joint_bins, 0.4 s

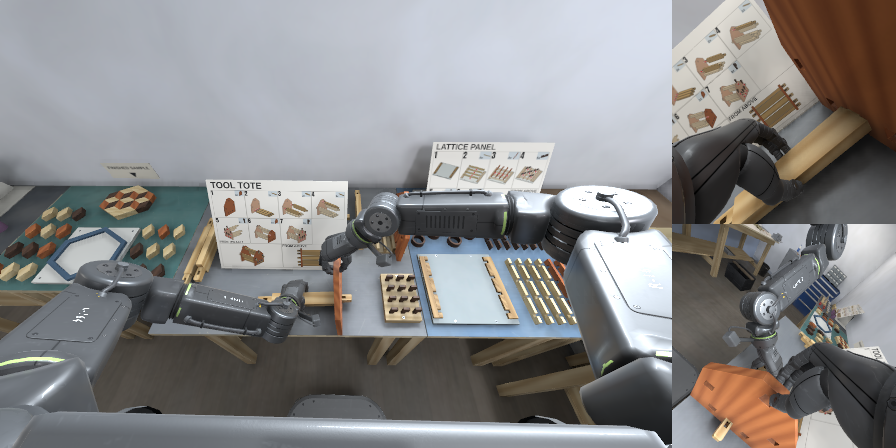R joints 80 31 -104 103 95 -41 -29, 418 8 210, -3 -2 -100, -7 100 -2, 9, tips 13 28 104, 19 50 105, 5 49 105, -8 33 49, -17 32 46. L joints 54 35 -116 103 -8 -64 118, 416 106 31, 12 -9 -99, -99 -2 -12, 32, tips 12 -16 104, 20 -61 105, 5 -61 105, -8 -33 49, -17 -32 45. Torso joints 925. Base. Camera 130 3 740, 63 1 -78, 2 -100 0

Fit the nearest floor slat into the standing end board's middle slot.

128 128 128 128 128 128 128 29 127 111 135 129 136 131 128 138 132 128 128 128 128 128 128 128 128 128 128 128 128 128 103 125 155 137 129 115 131 128 114 133 128 128 128 128 128 128 128 128 128 128
